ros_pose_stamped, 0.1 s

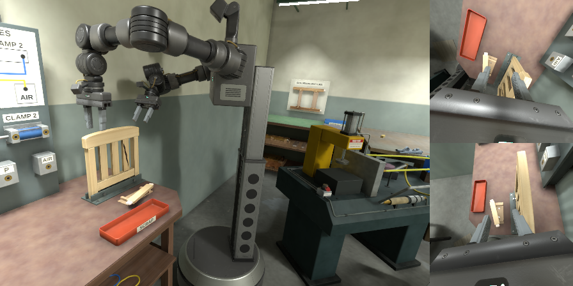R 457 174 327, 26 62 -74, 92 -39 0, 48. L 558 404 341, 0 0 -100, 92 -39 0, 47. Base. Camera 208 1237 543, -9 -96 -28, -100 7 7
right_pose: {position: {x: 0.4571, y: 0.1737, z: 0.3275}, orientation: {x: -0.779, y: -0.516, z: -0.297, w: 0.198}}
right_gripper: {position: 0.0478}
left_pose: {position: {x: 0.5576, y: 0.4036, z: 0.3410}, orientation: {x: -0.834, y: -0.552, z: -0.001, w: 0.001}}
left_gripper: {position: 0.0469}
base: {forward: 0.0000, left: 0.0000, turn_left: 0.000}

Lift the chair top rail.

right_pose: {position: {x: 0.4567, y: 0.1754, z: 0.3278}, orientation: {x: -0.779, y: -0.516, z: -0.297, w: 0.197}}
left_pose: {position: {x: 0.5567, y: 0.4046, z: 0.3408}, orientation: {x: -0.834, y: -0.552, z: -0.001, w: 0.000}}
base: {forward: -0.0010, left: 0.0000, turn_left: -0.065}
